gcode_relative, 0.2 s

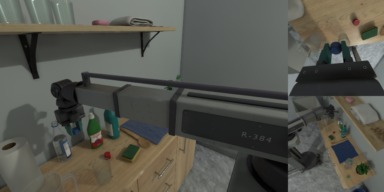R 715 158 246, 0 0 -100, -3 -100 0, 30. Base. Camera 151 359 608, 59 -70 -39, -77 -63 -4

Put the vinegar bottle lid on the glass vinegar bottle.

G91 G1 X2.7 Y0.3 Z0.1 A0.5 B-1.3 C-2.0 S0.0
